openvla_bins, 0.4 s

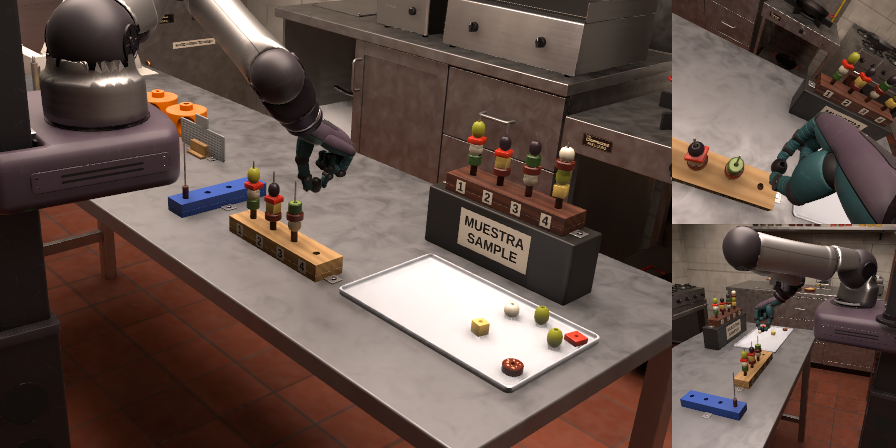R -32 -69 1373, -16 82 55, 82 -20 54, 7, tips 15 31 124, 15 61 125, 7 45 62, -10 42 56, -22 42 51. Base. Camera 657, 5 -91 -41

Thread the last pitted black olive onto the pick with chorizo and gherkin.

110 118 146 127 121 124 0 128 128 128 128 128 128 128 128 128 128 128 128 128 128 128 128 128 128
